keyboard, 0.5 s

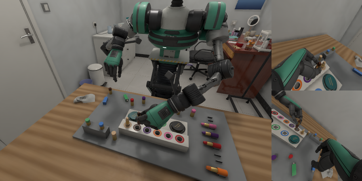R -96 321 560, 0 100 0, -31 0 -95, 18, tips 15 24 124, 15 70 125, 6 43 75, -10 40 66, -21 39 59. L 15 387 351, -57 68 46, 62 -2 79, 3, tips 16 -33 124, 16 -58 126, 6 -45 63, -10 -43 56, -22 -42 51. Base. Camera 1292, 0 59 81, 100 0 0

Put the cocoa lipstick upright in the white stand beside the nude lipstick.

L> a3 f12 s2 i1 j2 x3
